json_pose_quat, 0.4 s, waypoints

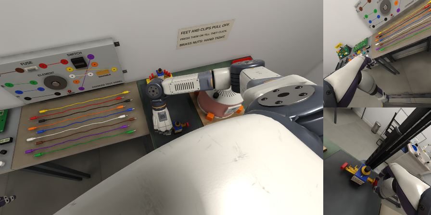R 323 -207 832, 0 1 -100, -95 31 0, 3, tips 14 35 123, 16 62 125, 6 45 63, -10 43 56, -22 41 52. L 319 380 932, 0 0 -100, -100 0 0, 96, tips 15 12 123, 21 -106 124, 4 -106 125, -13 -107 122, -28 -104 102. Base. Head -34 60. Camera 105 -37 1526, 41 -28 -87, -56 -83 0
{"right": {"position": [0.323, -0.207, 0.832], "rotation": [0.002, -0.586, 0.811, 0.004], "gripper": 0.003, "thumb": [0.014, 0.035, 0.123], "index": [0.016, 0.062, 0.125], "middle": [0.006, 0.045, 0.063], "ring": [-0.010, 0.043, 0.056], "little": [-0.022, 0.041, 0.052]}, "left": {"position": [0.319, 0.380, 0.932], "rotation": [0.000, 0.707, -0.707, 0.000], "gripper": 0.096, "thumb": [0.015, 0.012, 0.123], "index": [0.021, -0.106, 0.124], "middle": [0.004, -0.106, 0.125], "ring": [-0.013, -0.107, 0.122], "little": [-0.028, -0.104, 0.102]}, "base": [0.000, 0.000, 0.000], "head": [-0.594, 1.052]}

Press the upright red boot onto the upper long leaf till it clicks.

{"right": {"position": [0.323, -0.209, 0.823], "rotation": [0.002, -0.586, 0.810, 0.003], "gripper": 0.000, "thumb": [0.023, 0.081, 0.094], "index": [0.027, 0.015, 0.091], "little": [-0.022, 0.041, 0.051]}, "head": [-0.596, 1.050]}
